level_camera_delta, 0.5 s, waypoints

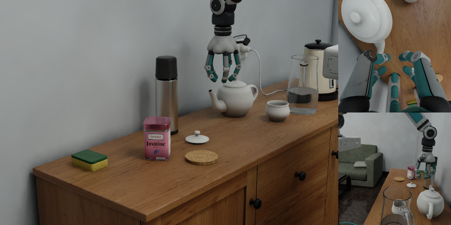R 182 447 1927, 0 100 0, -48 0 -88, 43, tips 0 -30 146, 28 -9 147, 18 23 146, -18 24 146, -28 -9 146. Camera 621, 0 29 96, 100 1 0

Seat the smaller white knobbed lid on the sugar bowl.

R413574329500569501501t500499501i500500500m500501501r500500501l500500500
